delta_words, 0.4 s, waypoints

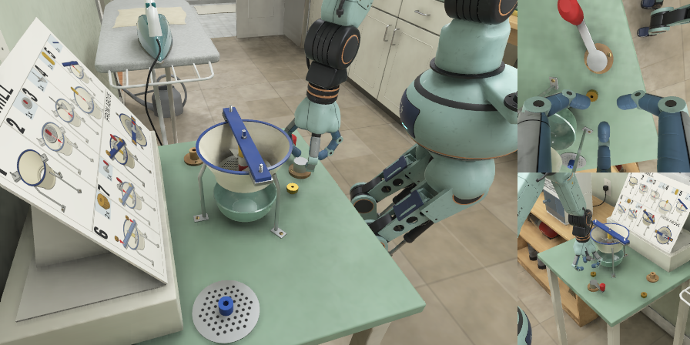R 118 445 603, -6 100 -3, 80 3 -59, 42, tips 0 -29 133, 25 14 133, -25 15 132. Camera 1263, 1 62 78, 100 -2 0

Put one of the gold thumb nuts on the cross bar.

R left 11 down 47 near 6 tipaway 0 open 1t500500500i500500500m500500500
